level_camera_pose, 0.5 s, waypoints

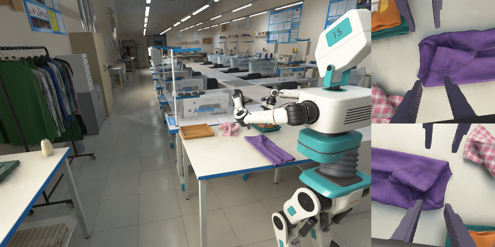R 583 626 1477, -27 96 -6, -21 0 98, 45. L 448 627 1447, 36 93 8, 21 0 -98, 45. Base. Camera 743, -2 37 93, 100 5 0
R646657619473596494479500598045 L612657612536593508521500402045 B500500500

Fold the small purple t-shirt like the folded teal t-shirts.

R645661620473596495479500598045 L613661613535593508521500402045
